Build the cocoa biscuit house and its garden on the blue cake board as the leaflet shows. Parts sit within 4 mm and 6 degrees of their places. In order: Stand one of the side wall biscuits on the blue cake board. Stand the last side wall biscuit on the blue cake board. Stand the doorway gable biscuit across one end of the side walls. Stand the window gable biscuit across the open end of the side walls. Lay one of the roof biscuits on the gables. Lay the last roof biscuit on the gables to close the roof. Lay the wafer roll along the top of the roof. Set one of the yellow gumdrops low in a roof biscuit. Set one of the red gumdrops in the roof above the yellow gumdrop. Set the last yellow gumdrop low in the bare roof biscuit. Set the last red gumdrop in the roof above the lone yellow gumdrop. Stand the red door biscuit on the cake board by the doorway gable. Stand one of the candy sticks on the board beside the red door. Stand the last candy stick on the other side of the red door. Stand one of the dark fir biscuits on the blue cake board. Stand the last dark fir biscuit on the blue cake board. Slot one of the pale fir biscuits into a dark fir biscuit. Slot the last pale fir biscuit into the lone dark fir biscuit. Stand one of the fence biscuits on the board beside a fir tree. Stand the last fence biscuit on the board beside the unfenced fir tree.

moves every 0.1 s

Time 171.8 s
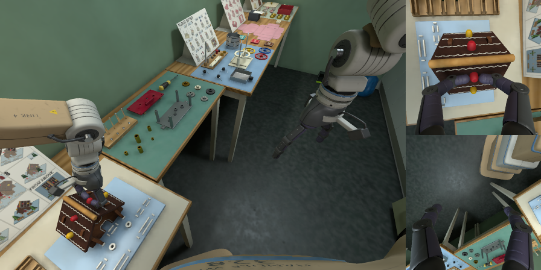C549 R562591320500600500407500463123t500430646i500570647e610507302 L414637300475593472413490548015t500517630i500486630e411537284

Lt500506500i500492500
Lt500503500
Li500496501
hold
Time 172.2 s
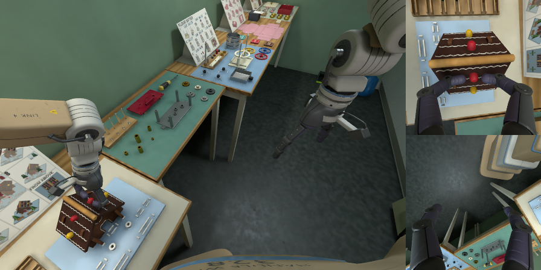C549 R562591320500600500407500463123t500430646i500570647e610507302 L414637300475593472413490548026t500522630i500479630e411537284

Li500498501
L500499499
L501495503
L502491507
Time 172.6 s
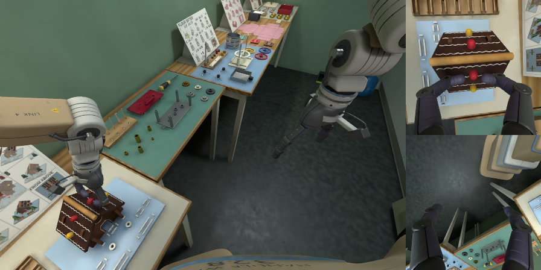C549 R562591320500600500407500463123t500430646i500570647e610507302 L415636302475593472413490548028t500522630i500478631e412537284

L497492509i500501500
L491496509i500501500
L489499505
L490500501
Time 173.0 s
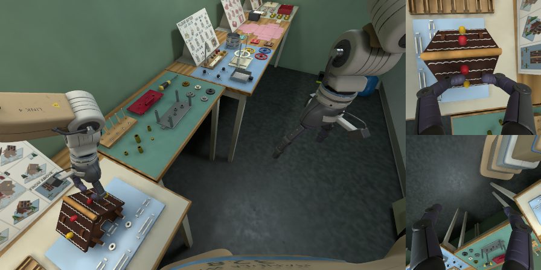C549 R562591320500600500407500463123t500430646i500570647e610507301 L412635305475593472413491548027t500522630i500479631e414537284

L493500497
L496500496
L498500496
hold
Li500499501
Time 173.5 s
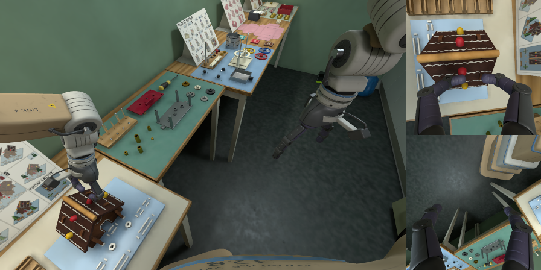C549 R562591320500600500407500463123t500430646i500570647e610507301 L410635305475593472413491548026t500522630i500480630e412537284

Li500498501
hold
hold
Li500498502
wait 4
Li500497502
hold
hold
L501494501
L504485507501500500500
L504474506504500497500i500499500
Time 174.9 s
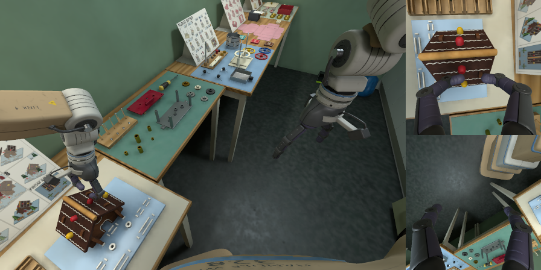C549 R562591320500600500407500463123t500430646i500570647e610507302 L411633306475593472413491548028t500522630i500477632e414535284

L501465498508500492500i500501499
L498465493509500491500i500502499
L498470492507500494500
L500481495503500497500
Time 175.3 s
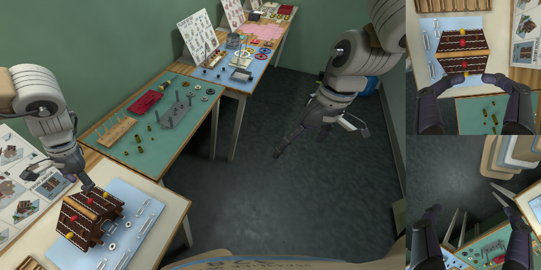C549 R562591320500600500407500463123t500430646i500570647e610507302 L412619306484597484412493547028t500522630i500478631e400523277

hold
L500497499
hold
hold
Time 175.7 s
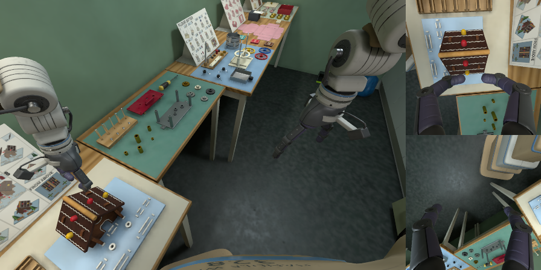C549 R562591320500600500407500463123t500430646i500570647e610507301 L412617306485598484412494547027t500522630i500478631e399522276

hold
hold
L498500497
hold
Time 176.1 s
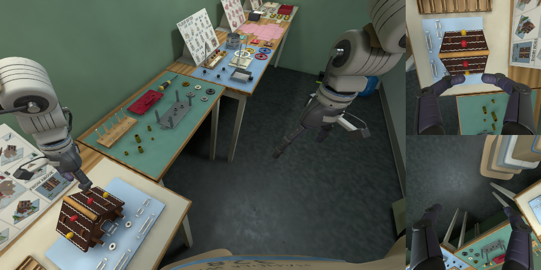C549 R562591320500600500407500463123t500430646i500570647e610507302 L412617306485598484412494547027t500522630i500478631e398522276

L498500498
hold
hold
hold
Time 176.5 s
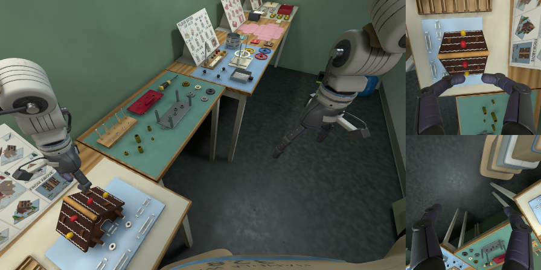C549 R562591320500600500407500463123t500430646i500570647e610507302 L411618305485598484412494547027t500522630i500478631e398522276

B495498501
B485495502
B473491504
B463487507
